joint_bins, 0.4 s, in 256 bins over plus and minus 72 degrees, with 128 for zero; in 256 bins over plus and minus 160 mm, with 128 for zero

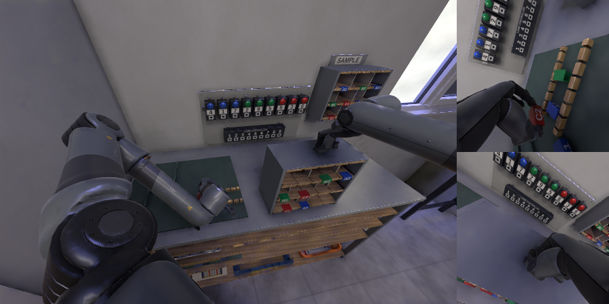R joints 100 32 -89 66 103 -57 15, 687 35 280, -14 -7 -99, 76 63 -16, 0, tips 37 65 99, 25 45 63, 6 40 65, -13 37 59. L joints 61 90 -112 139 16 -93 106, 379 389 80, -19 51 -84, -87 -48 -10, 16, tips 16 -23 123, 25 -68 125, 6 -45 64, -13 -42 57. Torso joints 725. Base. Head 37 38. Camera 112 51 643, 63 47 -61, 60 -80 0

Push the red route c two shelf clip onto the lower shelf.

128 128 128 128 128 128 128 0 128 128 128 128 128 128 128 128 128 128 128 128 136 98 131 128 133 111 124 3 128 128 128 128 128 128 128 128 128 128 128 128 128 128 128 128 128 128
